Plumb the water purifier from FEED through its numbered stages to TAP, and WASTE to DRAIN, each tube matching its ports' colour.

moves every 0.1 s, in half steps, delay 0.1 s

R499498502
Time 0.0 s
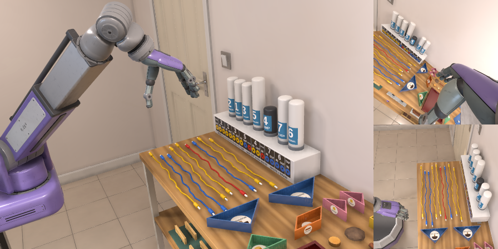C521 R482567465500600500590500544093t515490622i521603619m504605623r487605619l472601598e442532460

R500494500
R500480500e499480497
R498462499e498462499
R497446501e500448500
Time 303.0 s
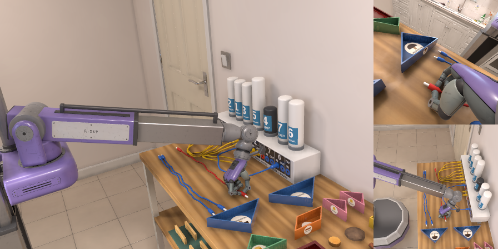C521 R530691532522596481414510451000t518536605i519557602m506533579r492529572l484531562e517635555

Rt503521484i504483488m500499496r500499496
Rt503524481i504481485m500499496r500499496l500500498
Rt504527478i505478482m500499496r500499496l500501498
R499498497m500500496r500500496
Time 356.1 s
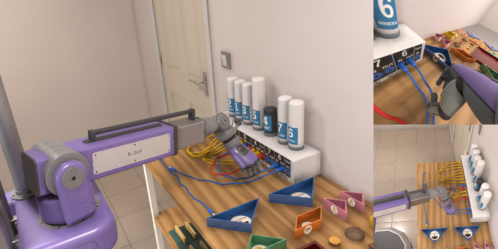C521 R539674547508595531571517432006t518530604i518566605m506536586r491531579l482532570e496619531

R394498554501442503500
R391498555501440503500
R391498555501442503500
R391498555501442503500
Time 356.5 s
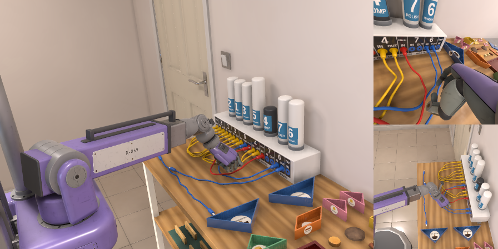C521 R519674557495595532591517462006t518530604i518566605m506536586r491531579l482532570e480618530

R391498557501442503500
R391498557503440503500
R391500557503442503500
R391502557500442504500
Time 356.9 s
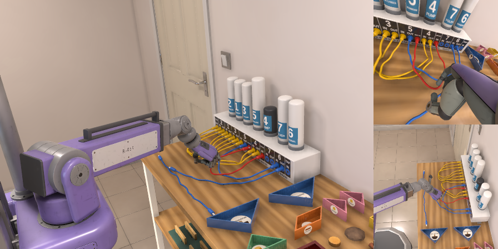C521 R495674570481595527598518504006t518530604i518566605m506536586r491531579l482532570e463618531

R395510557500442504500
R399518554500444504500
R409524549501450503500
R423524539501458503500
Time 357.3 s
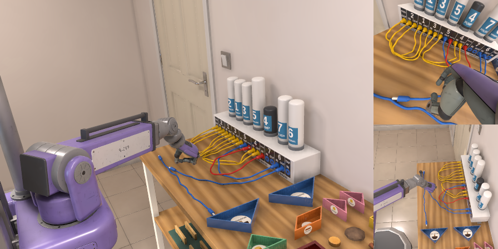C521 R475677580472594517590520538006t518530604i518566605m506536586r491531579l482532570e453620535

R446520529501470503500
R466514517501480503500
R484506509
hold
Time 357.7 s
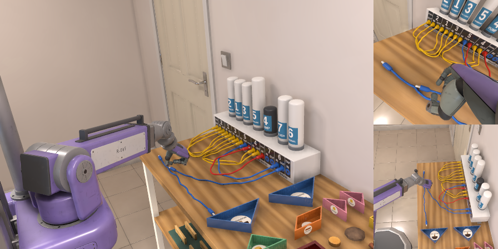C521 R467680584469594513583521551006t518530604i518566605m506536586r491531579l482532570e450623538

hold
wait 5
R500500500
hold
hold
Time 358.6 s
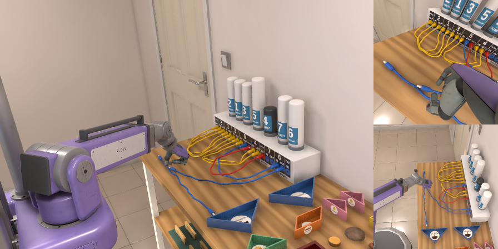C521 R467681584468594513583521551006t518530604i518566605m506536586r491531579l482532570e450623538

R501498498
R501498498501498498500
R499504504504492495500
R496510509506486489500
R496516518509480486500
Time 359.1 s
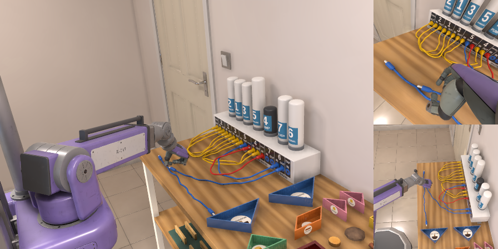C521 R467681585470594514582519554006t518530604i518566605m506536586r491531579l482532570e450623538

R495520519513478483500
R495524513511482487500
R497524507507490494500
R502518505503496499500
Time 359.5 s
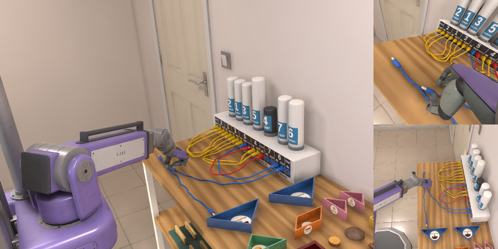C521 R466686588477596516576507565006t518530604i518566605m506536586r491531579l482532570e448630537

R506514507
R507510505499500502500
R507510505
R504512501497500503500
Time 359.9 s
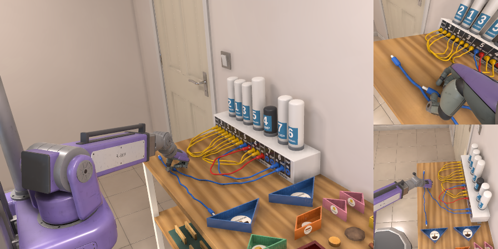C521 R467689590476596516575508566006t518530604i518566605m506536586r491531579l482532570e449632539

R502512501497500503500
hold
hold
hold
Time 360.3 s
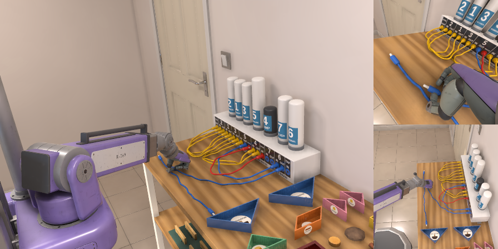C521 R467690590475596515575510565006t518529604i518565604m506536586r491531579l482532570e451633540

Ri500498500
Ri500496500
hold
Ri501496500
Ri501496500
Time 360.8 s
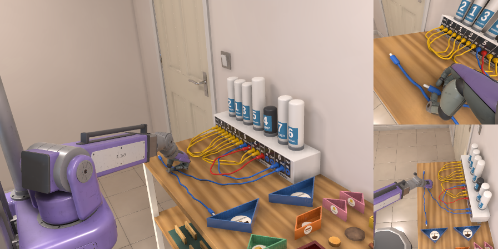C521 R467690590475596515575510565005t518529604i518562604m506536586r491531579l482532570e451633540

Ri501496499
Ri500496499
Ri500496499
Ri500496499
